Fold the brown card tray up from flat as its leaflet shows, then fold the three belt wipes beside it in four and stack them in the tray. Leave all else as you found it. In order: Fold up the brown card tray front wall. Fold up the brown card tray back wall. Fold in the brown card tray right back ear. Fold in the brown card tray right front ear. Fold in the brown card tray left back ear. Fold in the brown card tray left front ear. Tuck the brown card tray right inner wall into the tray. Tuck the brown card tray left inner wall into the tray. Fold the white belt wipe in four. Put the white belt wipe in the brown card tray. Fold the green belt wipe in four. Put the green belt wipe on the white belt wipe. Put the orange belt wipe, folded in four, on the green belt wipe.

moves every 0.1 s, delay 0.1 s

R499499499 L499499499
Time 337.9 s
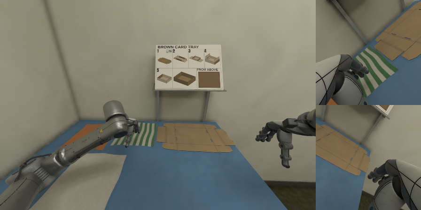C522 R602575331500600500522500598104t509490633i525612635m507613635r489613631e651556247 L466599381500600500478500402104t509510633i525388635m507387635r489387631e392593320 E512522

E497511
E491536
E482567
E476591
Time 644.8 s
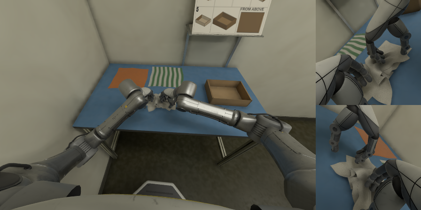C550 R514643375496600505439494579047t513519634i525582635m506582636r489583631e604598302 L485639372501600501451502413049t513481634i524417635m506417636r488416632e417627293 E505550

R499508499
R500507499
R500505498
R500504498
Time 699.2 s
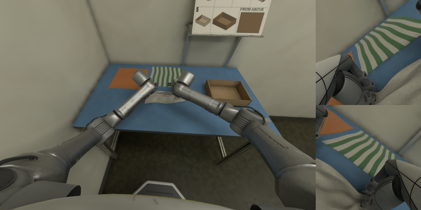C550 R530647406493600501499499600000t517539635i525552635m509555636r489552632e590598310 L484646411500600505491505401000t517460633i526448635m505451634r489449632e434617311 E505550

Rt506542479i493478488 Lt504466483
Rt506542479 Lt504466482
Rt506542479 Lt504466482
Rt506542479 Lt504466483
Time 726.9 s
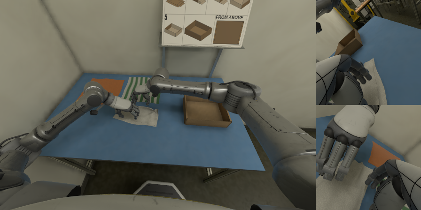C550 R472638372496600497402496519062t512512634i525590635m507590635r488590631e573576325 L460639345505600508400504506061t512488634i525411635m507411635r489410631e376606283 E505550

R488508499501496499500 L511510497500505499500
R495504499 L506505498
hold
hold
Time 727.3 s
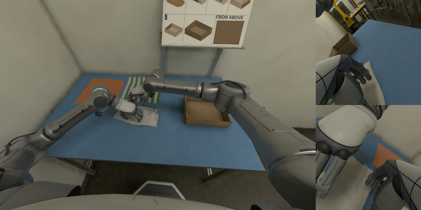C550 R469640372497600497401497516062t512512634i525590635m507590635r488590631e569576325 L463642345506600508401505510061t512488634i525411635m507411635r489410631e378608284 E505550

hold
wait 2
R502499498
L501499499
R502499499
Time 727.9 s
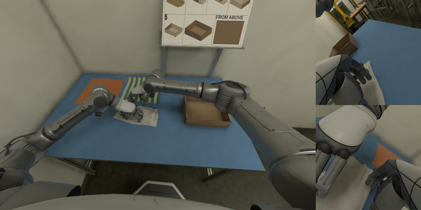C550 R469640372497600497401497516062t512512634i525590635m507590635r488590631e569577325 L463642345506600508401505510061t512488634i525411635m507411635r489410631e378608284 E505550

hold
L501499500
hold
R501501497500502500500 L501501499
R501506495501505500500 L502504498
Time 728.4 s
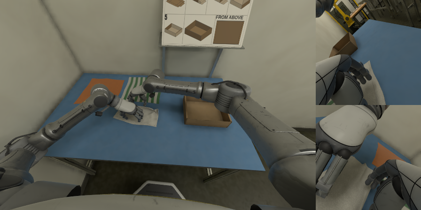C550 R469640372497600497401497516062t512512634i525590635m507590635r488590631e570577325 L463642345506600508401505510061t512488634i525411635m507411635r489410631e378608284 E505550

R501509495502505500500e503505498 L502506498
R501510496 L501506499
R501509498 L500506500
R500508499 L500506500
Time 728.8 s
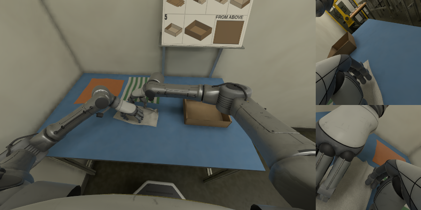C550 R469644371497600499402497521062t512512634i525590635m507590635r488590631e571579324 L464645345506600508401505510061t512488634i525411635m507411635r489410631e378609283 E505550

R500506499 L501505499
R501506499t500501500 L501504499
R502504499 L501503499
R501502499 L501502499
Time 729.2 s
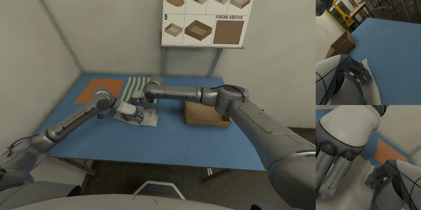C550 R469647371497600499402497521061t512512634i525590635m507590635r488590631e570580324 L464647345506600508401505510061t512488634i525411635m507411635r489410631e379610283 E505550

R501502499
R501502499
L501502499500500500500
Rt500500501
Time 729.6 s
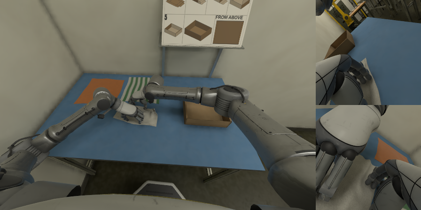C550 R469647371497600499402497521061t512512634i525590635m507590635r488590631e569580324 L464647346505600508401504510061t512488634i525411635m507411635r489410631e379610283 E505550

hold
Rt501504500i500497500m500497500r500496500 Lt501496500i500504500m500503500r500503500
Ri500495500m500495500r500495500 Lt501494500i500505500m500505500r500505500
Rt501504500r500495500 L501502499500500500500i500505500r500505500
Rt501505500i500495500m500495500r500495500 Li500505500m500505500r500505500
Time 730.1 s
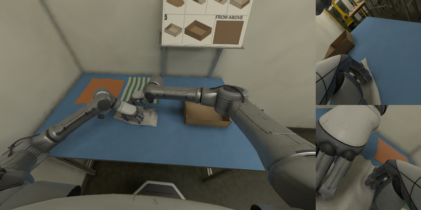C550 R469647371497600499402498521057t512513634i525586636m507586635r488586631e569580324 L463647346505600509401504510057t512487634i525415635m506414635r489414631e379610283 E505550

Ri500495500m500495500r500495500 Li500505500m500505500r500505500
R500502499i500495500m500495500r500495500 Li500505500m500505500r500505500
Rt501505500i500495500m500495500r500495500 Li500505500m500505500r500505500
Rt500501500i500495500m500495500r500495500 L502502499t501494500i500505500m500505500r500505500
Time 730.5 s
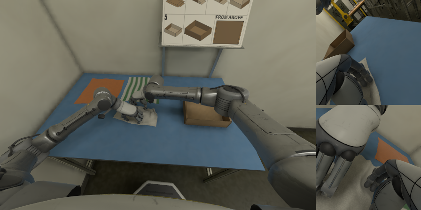C550 R469647371498600499402498521051t512513634i525580636m506581635r489580631e569580324 L463647346504600509401503510052t512487634i525419635m506420635r489420631e379610283 E505550

Ri500495500m500495500r500495500 Li500506500m500505500r500505500
Ri500494500m500495500r500495500 Lm500505500r500505500
R500502499i500494500m500495500r500495500 Lt501493500i499507499m500505500r500505500
Ri500494500m500495500r500495500 Lt501493500i499502499m500505500r500505500
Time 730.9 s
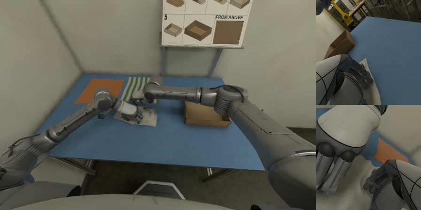C550 R469647371498600499402498521045t512513634i525573636m506574635r489573631e569580324 L464647346505600509401504510047t513486634i525421636m506427635r489426631e379610283 E505550

Ri500494500m500495500r500495500 Lm500505500r500505500
Ri500494500m500495500r500495500 Lt501493500m500505500r500505500
Ri500494500m500495500r500495500 L502502499t501493500m500505500r500505500
R500502499i500494500m500495500r500495500 Lt501492500i500499500m500505500r500505500
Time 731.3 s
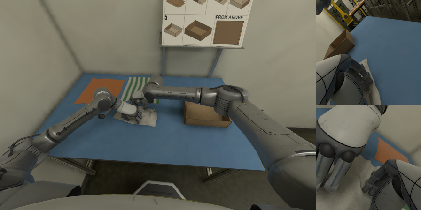C550 R469647371498600499402498521039t512512634i525566636m506568635r489567631e569580324 L464647346504600509401503510041t513485634i524423635m506433635r489433631e379610284 E505550

Ri500493500m500495500r500495500 Lm500505500r500505500
Ri499493499m500495500r500495500 L503502498t502491500m500505500r500505500
Ri499492499m500495500r500495500 Lt502490500i500499500m500505500r500505500
Ri499493499m500495500r500495500 Lm500505500r500506500
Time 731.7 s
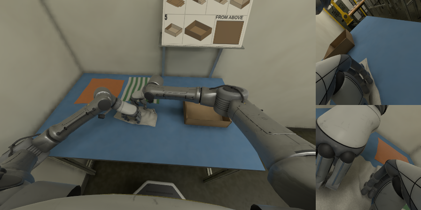C550 R469647371497600499402498521033t512511634i525558636m506562636r489561631e569580324 L464647346504600509401503510038t513485635i524422635m506439635r489439632e379610284 E505550

R501502499i500494499m500494499r500495500 Lt502488500m500505500r500506500
Rm500494499r500495500 Lm500505500r500506500
Rm500494499r500495500 Lt502487499i500499500m500506499r500505500
Rm500494500 L503503499t502486499
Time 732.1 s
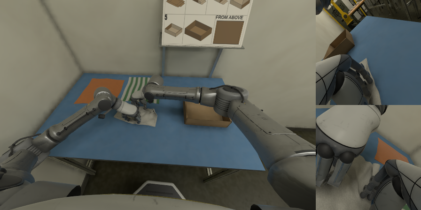C550 R469647371497600499402497521027t512511634i525552635m507557636r489554632e569580324 L464647346504600509401503510034t513484635i525421635m506445636r489446632e379610284 E505550

Rm500494500 Lt502486499m500503500
R501502499t503524498i498494498m499496498 Li500499500
Rt504538492i496486493m499492495 Lt502485499
R502502499t505546485i494481490m499488493 L504503498t503484499
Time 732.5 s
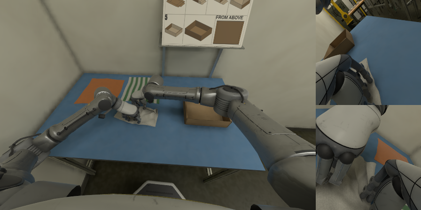C550 R468647371497600499402497521011t514523634i524548633m506553635r489552632e569581324 L464647346504600509401503510031t513481635i525420635m506449636r489449632e380610284 E505550

Rt503533487m499488494
Rt502528489 Lt503484499
Rt502527488
Rt503527488 Lt503483499
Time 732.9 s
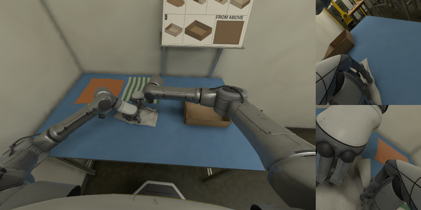C550 R468648371497600499402497521000t517540631i524547633m506543631r489552632e569581324 L464647346503600509401503510028t514479636i525420635m506449636r489449632e380610284 E505550

Rt503528487m500497499 Lt503482498i500499500
Rt503528487 Lt503481498
Rt503527487m500498499 Lt503480498
Rt502526487 Lt503481498
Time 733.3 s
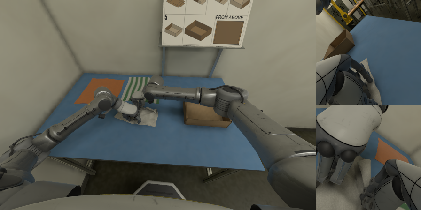C550 R469648371497600499402497521000t517542631i524548634m505542631r489551631e569581324 L464647346503600509401502510024t514474637i525419635m506449636r489449632e379610284 E505550

Rt502526487 Lt503481498
Rt502526487 Lt504479497
Rt502526487 Lt504478497
Rt502526487 Lt504470492i500507499m500504498r500491500
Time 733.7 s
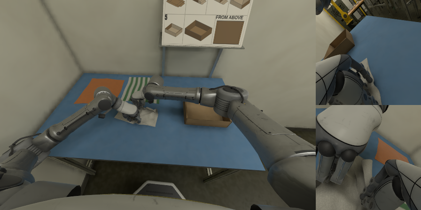C550 R469648371497600499402497521000t517542631i525548634m505542630r489552632e569581324 L464647346503600509401502510019t515469637i525419635m506449636r489449632e379610284 E505550

Rt502526487 Lt506459484i499516497m499508495
Rt502526487 Lt507452475i498522494m499511493r500494500
Rt502526487 Lt504466480
Rt502526487 L500501499500500500500t502477485i499515496m500504497
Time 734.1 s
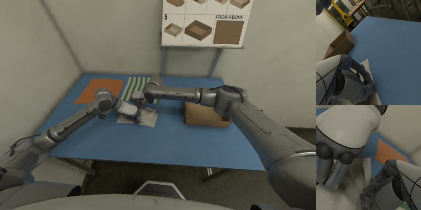C550 R468647371497600499402497521000t517542631i525549634m505542630r489552632e569581324 L465648345505600508401504510000t520441630i524426634m505457630r489441632e379610283 E505550

Rt502526487 Lt502477486m500501500
Rt502526487 Lt502477485
Rt502526487 Lt502478486
Rt502526487 Lt502478486
Rt502526487 Lt502478486
Rt502526487 Lt502478486
Rt502526487 Lt502478486
Rt502526487 Lt502478486
Rt502526487 Lt502478486
Rt502526487 Lt502478486
Rt502526487 Lt502478486
Rt502526487 Lt502478486
Rt502526487 Lt502478486
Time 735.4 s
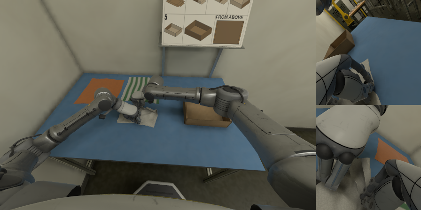C550 R468648371497600499402497521000t517542631i525549634m505542630r489552632e569581324 L465648345505600508401504510000t521440629i525426634m505459630r489441632e379610283 E505550

R501499499t502524489i495484491m500500499r500501500 Lt502478486
R501497499t499510497i499501500m501514504r500513502 Lt502478486
R501494499t496484503i502523503m501536507r500525502 Lt502478486
R501492499t494468503i502538501m501542505r500535501 Lt502478486
R501491499t495468503i500531501m501528501r500523499 Lt502478486
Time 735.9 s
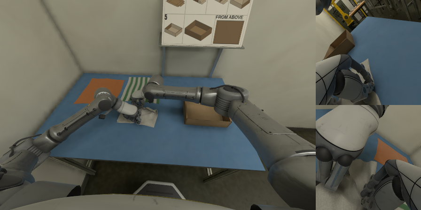C550 R468646371497600499402497521028t515529634i526571637m506574637r489577634e570580324 L465648345505600508401504510000t521440629i525426634m505459630r489441632e379610283 E505550

R502490499i499521499m500516499r500511498 Lt502478486
R504490499i499508499m500508500r500506498 Lt502478486
R504491498m500505500r500505499 Lt502478486
R504491498 Lt502478486
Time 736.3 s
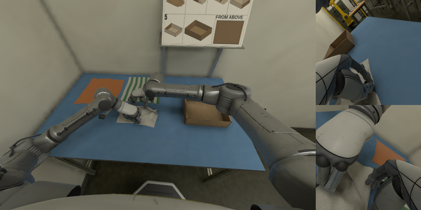C550 R469642371497600499402497521064t512510634i525591636m506591636r488591631e571578325 L465648345505600508401504510000t521440629i525426634m505459630r489441632e379610283 E505550

R504492499 Lt502478486
R504493499 Lt502478486
R504494499 Lt502478486
R504495499 Lt502478486
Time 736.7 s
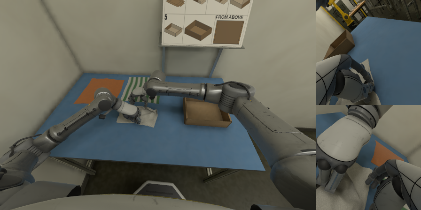C550 R471639371497600499402497521065t512510634i525591636m506591636r488592631e573576325 L465648345505600508401504510000t521440629i525426634m505459630r489441632e379610283 E505550

R504496499 Lt502478486
R503497498 Lt502478486
R503498498 Lt502478486
R503498499 Lt502478486
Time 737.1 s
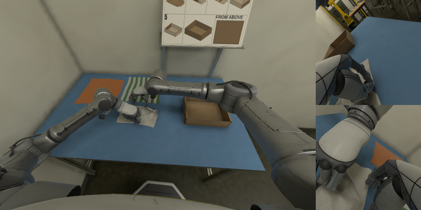C550 R472638371497600499402497521065t512510634i525591636m506591636r488592631e574576325 L465648345505600508401504510000t521440629i525426634m505459630r489441632e379610283 E505550

Lt502478486
R502499499 Lt502478486
Lt502478486
R502499498 Lt502478486
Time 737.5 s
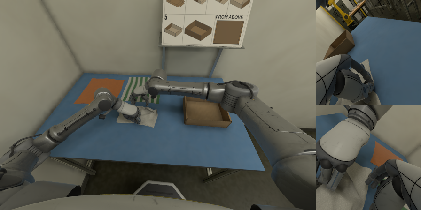C550 R473638371497600499402497521065t512510634i525591636m506591636r488592631e575576325 L465648345505600508401504510000t521440629i525426634m505459630r489441632e379610283 E505550

Lt502478486
Lt502478486
Lt502478486
Lt502478486
Lt502478486
Lt502478486
R500500499 Lt502478486
R499501500 Lt502478486
R497503500501499500500 Lt502478486
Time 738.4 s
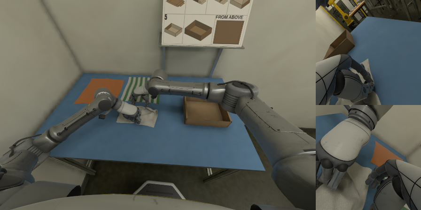C550 R472638371497600499402497521065t512510634i525591636m506591636r488592631e575576325 L465648345505600508401504510000t521440629i525426634m505459630r489441632e379610283 E505550

R494505501501498500500 Lt502478486
R493506501501498500500 Lt502478486
R494507500501498500500 Lt502478486
R497509500 Lt502478486
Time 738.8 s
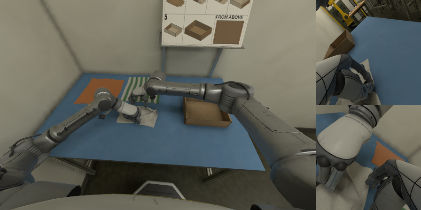C550 R470641371497600500402497519065t512510634i525591636m506591636r488592631e571577325 L465648345505600508401504510000t521440629i525426634m505459630r489441632e379610283 E505550

R499510499501499500500 Lt502478486
R500509499 Lt502478486
R501507499500500500500 Lt502478486
R501505499 Lt502478486
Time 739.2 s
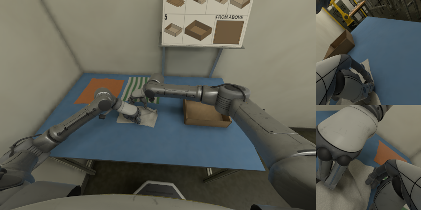C550 R469645372497600501402497517065t512510634i525591636m506591636r488592631e569580324 L465648345505600508401504510000t521440629i525426634m505459630r489441632e379610283 E505550

R501504499 Lt502478486
R501504499 Lt502478486
R501503499 Lt502478486
R501502499 Lt502478486
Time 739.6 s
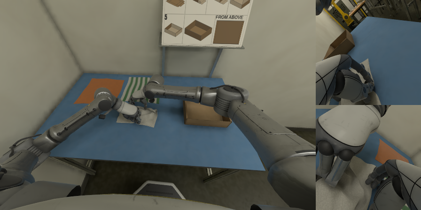C550 R469647372497600500402497517065t512510634i525591636m506591636r488592631e569580324 L465648345505600508401504510000t521439629i525426634m505459630r489441632e379610283 E505550

Lt502478486
Rt500501500 Lt502478486
Rt500501499 Lt502478486
Lt502478486
Rt500502500i500498500m500497500r500498500 Lt502478486
R500501499t501506501i500495500m500495500r500495500 Lt502478486
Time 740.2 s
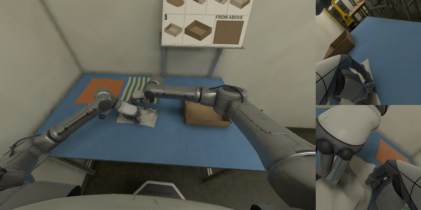C550 R469647372498600500402498518065t512510633i525591636m506591636r488592631e569580324 L465648345505600508401504510000t521439629i525426634m505459630r489441632e379610283 E505550

R499501499m500495500 Lt502478486
R498502499i500495500m500494500r500495500 Lt502478486
R497502499t500500499i500495500m500494500r500495500 Lt502478486
R497502499i500495500m500494500r500495500 Lt502478486
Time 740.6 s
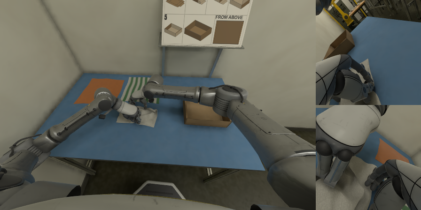C550 R468647372498600500402498518059t512509634i525584636m506583636r488585631e568580324 L464648345505600509401504510000t521439629i525426634m505459630r489441632e379610283 E505550

R497502499i500495500m500494500r500495500 Lt502478486
R498501499t500502501i500495500m500494500r500495500 Lt502478486
R499501499i500495500m500494500r500495500 Lt502478486
R499502499500500501500i500494500m500494500r500495500 Lt502478486
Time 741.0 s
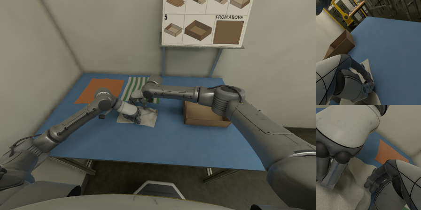C550 R467647372497600500402497518055t511506634i525579636m506576636r489579631e567580324 L465648345505600508401504510000t521439629i525426634m505459630r489441632e379610283 E505550

R498502499t500502500i500494500m500494500r500495500 Lt502478486
R498502499500500502500t500502500i500494500m500494500r500495500 Lt502478486
R498502499t500502500i500494500m500494500r500495500e498500500 Lt502478486
R499502499i500494499m500494499r500495500 Lt502478486
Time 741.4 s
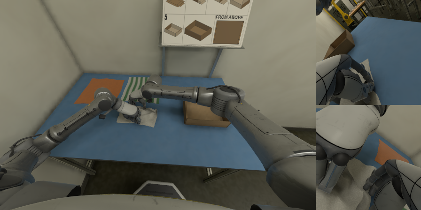C550 R466647372497600500402497518051t511503634i525572636m506568636r489572631e566580325 L465648345505600508401504510000t521439629i525425634m505459630r489441632e379610283 E505550

R498502500i500493499m500494499r500495500 Lt502478486
R498502500i500494500m500494500r500495500 Lt502478486
R498502499501500502500t501504500i500496500m500495500r500495500 Lt502478486
R497502499i500495500m500495500r500495500 Lt502478486
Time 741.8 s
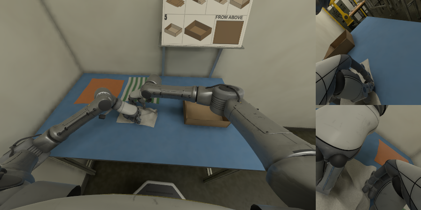C550 R465647373496600501402496518045t511502634i525565636m506561636r489566632e565580325 L465648345505600508401504510000t521439629i525425634m505459630r489441632e379610283 E505550

R497502499i500495500m500495500r500495500 Lt502478486
R497502499500499502500i500495500m500495500r500495500 Lt502478486
R497502499i500494500m500495500r500494500 Lt502478486
R497502499500500503500i500494500m500495500r500494500 Lt502479486
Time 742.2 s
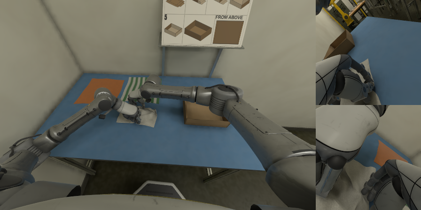C550 R464647373496600501402496517039t511502634i525560636m506555636r489559632e564580325 L464648345505600508401504510000t521439629i525425634m505459630r489441632e379610283 E505550

R497503499i499494499r500494500 Lt502479486
R498503499i499493498m500497499r500494500 Lt502479486
R497503499t501516500i498494497m500497498 Lt502479486
R496503499t502532498i497489495m500494496 Lt502479486
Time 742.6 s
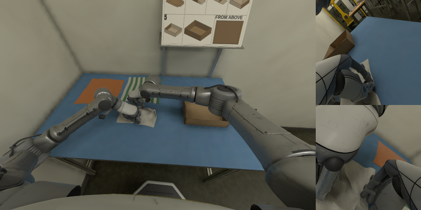C550 R463647373495600501402495518032t511502634i524551634m506550635r489552632e563580325 L464648345505600509401504510000t521439629i525425634m505459630r489441632e379610284 E505550

R496503499501500503500t504546492i496484491m499491494 Lt502479486
R496503498t505549489i496483491m499491495 Lt502479486
R497503498500499503500t504539489i497489495m499495498 Lt502479486
R498503499t503534489 Lt502479486
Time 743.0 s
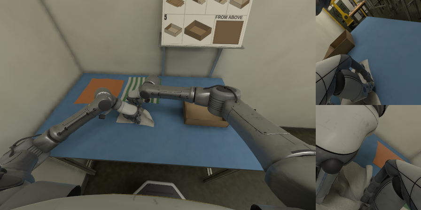C550 R462647373494600501402494518004t514523633i522540630m506547633r489551632e563581325 L464648345505600508401504510000t521438629i525425634m505459630r489441632e379610283 E505550

R498503499500500502500t503535488m499493496 Lt502479486
Rt504537487 Lt502479486
R499503498t504537487 Lt502479486
Rt504537487 Lt502479486
Rt504537487 Lt502479486
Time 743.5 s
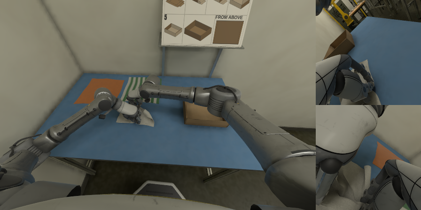C550 R462647373493600501402493518003t514525633i522540630m507549634r489551632e563581325 L464648345505600508401504510000t521438629i525425634m505459630r489441632e379610283 E505550

Rt504537487 Lt502479486
Rt504537487 Lt502479486
R499502498t504537487 L500499499t502479486
R500498498500499501500t504536487 L500496499t502479486
R502493499500499500500t504536487 L500491499500500501500t502479486
R504488499500499499500t503535488 L500485499499501501500t502480487e501496507
R506483500499498499500t503534487 L501481499499501502500t502480487
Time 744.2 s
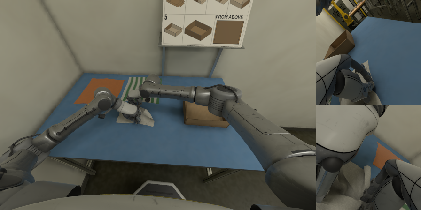C550 R463646373494600501402494517000t515530633i523543631m507547634r489551632e564579325 L464645345504600508401503510000t521438628i525425634m505459630r489441632e379609284 E505550

R506480500499498499500t503531488 L502481498t502480487
R505480499499498499500t503531487i496487492 L502481498499500501500t502480487
R505481499t503531487 L501481498t502480487
R505481500499499499500t503531488 L501481499t502480487
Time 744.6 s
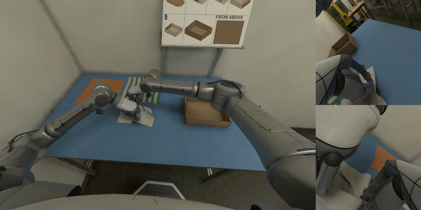C550 R464638373496600499401496514000t515531633i523544632m507547633r489551632e566574326 L465637345502600507401502511000t521438628i525425634m505459630r489441632e378606288 E505550

R504480500499499499500t503531488 L502481498t502480487
R503480499500498499500t503531488 L502482498500499501500t502480487
R503480499t503531488 L501482498t502480487i498517495
R503481499500499499500t503531488 L502481498t502480487
